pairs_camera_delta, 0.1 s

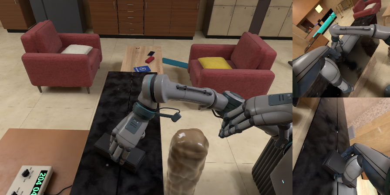R -58 169 616, -22 68 70, -53 52 -67, 54, tips 11 13 122, 20 81 123, 4 82 123, -13 81 119, -28 73 108. L 233 82 449, -2 78 62, 91 27 -32, 93, tips 15 10 122, 21 -103 119, 4 -105 123, -13 -106 119, -28 -102 98. Camera 550, 2 -79 -62

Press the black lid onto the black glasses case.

R: position x=-3 y=+9 z=+9 rotation rx=+0.5 ry=+0.5 rz=-1.1 grip=-15 thumb thumb_x=+7 thumb_y=+38 thumb_z=-13 index index_x=+1 index_y=-30 index_z=-5 middle middle_x=+1 middle_y=-14 middle_z=-3 ring ring_x=+1 ring_y=-7 ring_z=+0 little little_x=+0 little_y=+0 little_z=+0 | L: position x=-4 y=+0 z=+0 rotation rx=+0.0 ry=+0.1 rz=-0.1
